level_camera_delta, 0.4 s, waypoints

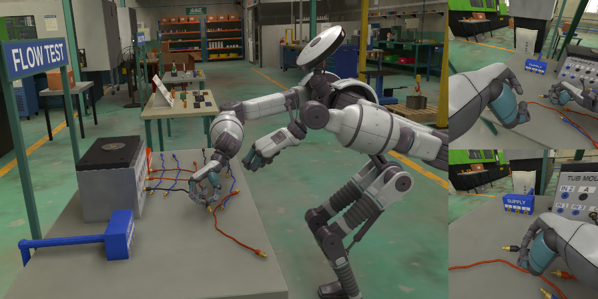R -96 606 1382, 11 83 -54, -98 1 -18, 0, tips 26 45 133, 29 66 136, 9 56 79. L 81 440 1287, -35 82 44, 77 -1 63, 9, tips 24 -37 133, 26 -80 135, 9 -54 92. Base. Camera 667, -1 28 96, 100 5 0

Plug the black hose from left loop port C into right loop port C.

R466458564497555487501t501516492i502485490m500500500 L500500500500500500501t500500500i500500500m500500500
